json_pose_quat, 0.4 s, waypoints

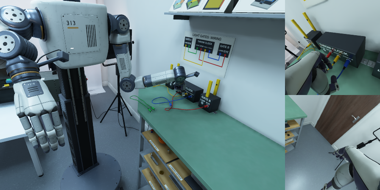R 456 -252 261, 0 0 -100, 100 0 0, 96, tips 15 -12 123, 21 106 124, 4 106 125, -13 107 122, -28 104 102. L 315 591 62, 17 18 -97, 68 -74 -1, 11, tips 17 -29 106, 17 -65 108, 7 -44 74, -10 -41 65, -22 -39 59. Base. Camera 860 -307 546, -65 61 -45, 67 74 5
{"right": {"position": [0.456, -0.252, 0.261], "rotation": [0.001, -0.707, -0.707, 0.000], "gripper": 0.096, "thumb": [0.015, -0.012, 0.123], "index": [0.021, 0.106, 0.124], "middle": [0.004, 0.106, 0.125], "ring": [-0.013, 0.107, 0.122], "little": [-0.028, 0.104, 0.102]}, "left": {"position": [0.315, 0.591, 0.062], "rotation": [0.052, -0.924, -0.360, -0.114], "gripper": 0.011, "thumb": [0.017, -0.029, 0.106], "index": [0.017, -0.065, 0.108], "middle": [0.007, -0.044, 0.074], "ring": [-0.010, -0.041, 0.065], "little": [-0.022, -0.039, 0.059]}, "base": [0.000, 0.000, 0.000]}

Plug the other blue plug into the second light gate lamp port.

{"right": {"rotation": [0.000, -0.707, -0.707, 0.000]}, "left": {"position": [0.301, 0.563, 0.061], "rotation": [0.018, -0.985, -0.119, -0.128], "gripper": 0.010, "thumb": [0.018, -0.029, 0.106], "index": [0.018, -0.066, 0.107], "ring": [-0.010, -0.040, 0.066]}}
